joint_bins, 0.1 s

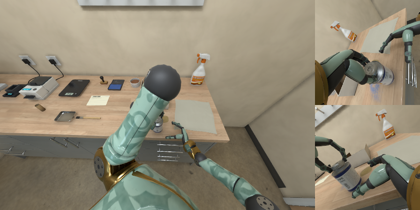R joints 71 -3 58 72 -78 24 61, 352 215 61, -37 89 -26, 93 38 0, 81, tips 13 -10 103, 18 89 104, 3 90 105. L joints 142 -7 -44 143 122 -51 -138, 322 289 119, 0 0 -100, -100 -8 0, 37, tips 12 -14 104, 18 -64 105, 3 -65 105. Torso joints 775. Camera 110 60 602, 44 48 -76, 73 -68 0

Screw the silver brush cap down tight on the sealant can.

128 128 128 128 128 128 128 255 128 128 128 128 128 128 128 128 128 123 129 130 128 134 124 123 71 128 128 128 128 128 128 128 128 128 128
